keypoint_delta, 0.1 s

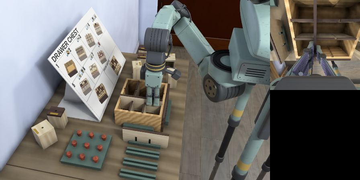R 67 629 678, 0 100 0, 21 0 98, 5. Base. Camera 720, 0 65 76, 100 0 0

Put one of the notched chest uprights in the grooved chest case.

R500519500501500505499500495 B500500500
